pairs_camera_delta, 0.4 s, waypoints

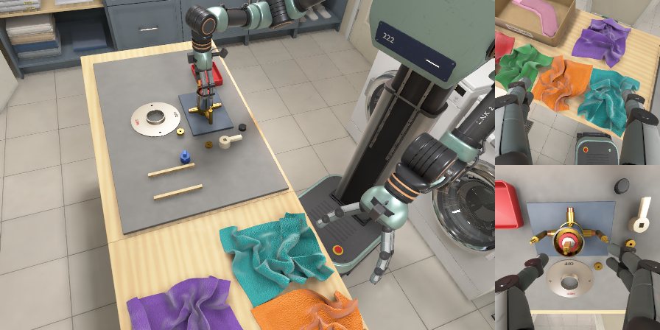R -152 -270 1203, -8 62 78, 38 74 -55, 85, tips 0 -52 145, 12 51 147, -12 51 147. L 208 169 725, -50 78 38, -64 -63 44, 126, tips 0 75 145, 12 -74 147, -12 -74 147. Base. Camera 933, 7 -62 -78

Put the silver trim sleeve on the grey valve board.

R: position x=-4 y=-2 z=+5 rotation rx=-0.2 ry=+0.2 rz=-0.1 grip=+1 thumb thumb_x=+0 thumb_y=+0 thumb_z=+0 index index_x=+0 index_y=+1 index_z=+0 middle middle_x=+0 middle_y=+1 middle_z=+0 | L: position x=-4 y=-5 z=+2 rotation rx=-0.2 ry=+0.1 rz=-0.1 | base forward=+1 left=+11 turn_left=-1.8
